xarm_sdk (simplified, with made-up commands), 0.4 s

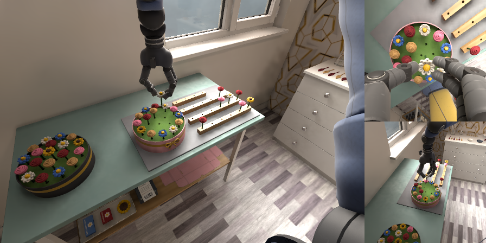R 710 -115 225, 1 0 -100, -44 -90 0, 26, tips 0 -24 176, 15 24 178, -15 24 177. Base. Camera 136 -30 595, 70 -22 -68, -30 -96 0
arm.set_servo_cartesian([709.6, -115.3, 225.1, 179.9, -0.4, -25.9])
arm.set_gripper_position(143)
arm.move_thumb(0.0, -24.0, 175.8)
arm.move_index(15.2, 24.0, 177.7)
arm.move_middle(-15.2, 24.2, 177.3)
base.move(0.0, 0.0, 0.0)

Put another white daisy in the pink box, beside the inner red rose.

arm.set_servo_cartesian([667.4, -59.8, 203.9, 180.1, 0.1, -25.8])
arm.set_gripper_position(62)
arm.move_thumb(0.0, -9.8, 170.7)
arm.move_index(15.2, 11.2, 173.6)
arm.move_middle(-15.2, 13.4, 173.5)
base.move(0.0, -0.1, 0.0)
